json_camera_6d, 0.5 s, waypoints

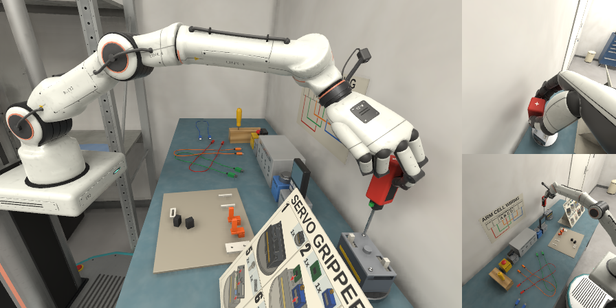R 345 33 494, 48 70 53, 30 43 -85, 36, tips 21 38 177, 33 95 177, 9 96 178, -14 61 79, -31 59 72. Base. Camera 518, 4 -90 -44
{"arm": {"position": [0.345, 0.033, 0.494], "rotation": [0.823, -0.568, 0.006, 0.303, 0.432, -0.850], "gripper": 0.036, "thumb": [0.021, 0.038, 0.177], "index": [0.033, 0.095, 0.177], "middle": [0.009, 0.096, 0.178], "ring": [-0.014, 0.061, 0.079], "little": [-0.031, 0.059, 0.072]}, "base": [0.000, 0.000, 0.000]}

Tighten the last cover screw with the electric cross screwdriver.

{"arm": {"position": [0.344, 0.038, 0.497], "rotation": [0.826, -0.564, 0.006, 0.303, 0.434, -0.849], "gripper": 0.021, "thumb": [0.022, 0.066, 0.169], "index": [0.033, 0.084, 0.174], "middle": [0.008, 0.082, 0.173], "ring": [-0.014, 0.062, 0.079], "little": [-0.030, 0.059, 0.072]}, "base": [0.000, 0.000, 0.000]}
